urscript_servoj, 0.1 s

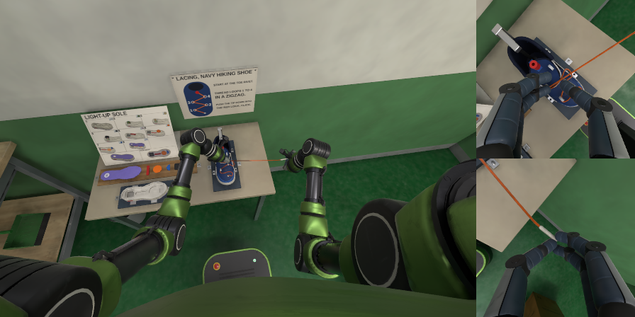R joints 18 -1 102 21 -103 21, 524 -310 189, 58 -7 -81, 60 -64 48, 0, tips 0 -7 145, 12 8 146, -12 2 145. L joints -15 16 79 39 -94 44, 591 -8 193, 42 -27 -86, -76 -62 -18, 13, tips 0 16 145, 12 -15 147, -12 -15 147. Torso joints 834. Base. Head -8 60. Camera 100 -10 1003, 49 -7 -87, -14 -99 0
servoj([0.3194, -0.0193, 1.7725, 0.3742, -1.7968, 0.3592]) # right
rq_move(255) # right
set_thumb([0.000, -0.007, 0.145]) # right
set_index([0.012, 0.008, 0.146]) # right
set_middle([-0.012, 0.002, 0.145]) # right
servoj([-0.2559, 0.2811, 1.3785, 0.6862, -1.6475, 0.7741]) # left
rq_move(229) # left
set_thumb([0.000, 0.016, 0.145]) # left
set_index([0.012, -0.015, 0.147]) # left
set_middle([-0.012, -0.015, 0.147]) # left
set_torso([0.834])
set_base([0.000, 0.000, 0.0000])
set_head([-0.1375, 1.0471])

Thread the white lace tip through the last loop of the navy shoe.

servoj([0.3647, -0.0143, 1.7794, 0.3717, -1.8233, 0.3219]) # right
set_thumb([0.000, -0.001, 0.142]) # right
set_index([0.012, -0.001, 0.142]) # right
set_middle([-0.012, 0.000, 0.144]) # right
servoj([-0.2631, 0.2858, 1.3822, 0.6788, -1.6529, 0.7980]) # left
set_thumb([0.000, 0.015, 0.145]) # left
set_index([0.012, -0.014, 0.147]) # left
set_middle([-0.012, -0.015, 0.146]) # left
set_base([0.000, 0.000, -0.0007])
